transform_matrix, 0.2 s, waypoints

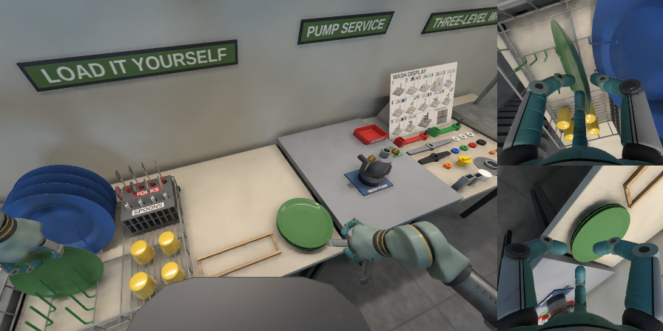R 380 -273 858, 41 29 -87, 71 50 50, 43, tips 0 -29 133, 25 15 132, -25 15 133. L 311 513 934, 7 11 -99, 81 57 12, 26, tips 0 26 146, 17 -8 146, -15 -10 146. Base. Head 0 46. Camera 104 1 1473, 70 0 -72, 0 -100 0
right matrix: -0.577 0.707 0.409 0.380 0.817 0.499 0.289 -0.273 0.001 0.501 -0.866 0.858; gripper: 0.043; thumb: 0.000 -0.029 0.133; index: 0.025 0.015 0.132; middle: -0.025 0.015 0.133
left matrix: -0.584 0.809 0.069 0.311 0.810 0.575 0.114 0.513 0.053 0.123 -0.991 0.934; gripper: 0.026; thumb: 0.000 0.026 0.146; index: 0.017 -0.008 0.146; middle: -0.015 -0.010 0.146
base: 0.000 0.000 0.000
head: -0.001 0.798

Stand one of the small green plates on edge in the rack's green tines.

right matrix: -0.577 0.707 0.409 0.380 0.817 0.499 0.289 -0.273 0.000 0.501 -0.866 0.858; gripper: 0.042; thumb: 0.000 -0.029 0.132; index: 0.026 0.015 0.132; middle: -0.025 0.015 0.132
left matrix: -0.584 0.809 0.069 0.310 0.810 0.575 0.114 0.513 0.053 0.123 -0.991 0.934; gripper: 0.029; thumb: 0.000 0.024 0.147; index: 0.019 -0.010 0.146; middle: -0.018 -0.011 0.147
